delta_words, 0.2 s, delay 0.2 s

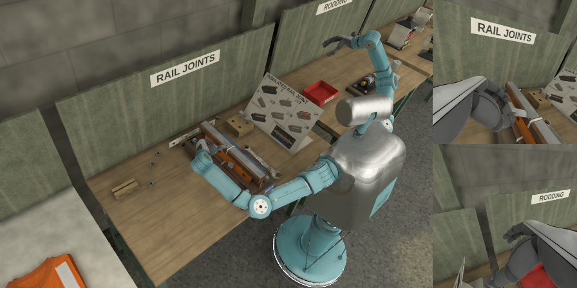R 665 847 1502, -71 71 0, 0 0 100, 83, tips 15 -2 124, 24 96 125, 6 96 125. L 77 1076 958, 59 64 50, 64 1 -77, 21, tips 14 -30 124, 23 -65 125, 6 -66 125. Base. Camera 1329, 6 74 67, 100 -8 0

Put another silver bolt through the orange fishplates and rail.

R right 0 tipaway 0t500500500m500500500 L right 7 down 57 near 72 tipaway 6 tipright 8 close 15t503482494i499509497m500509497 B500500500
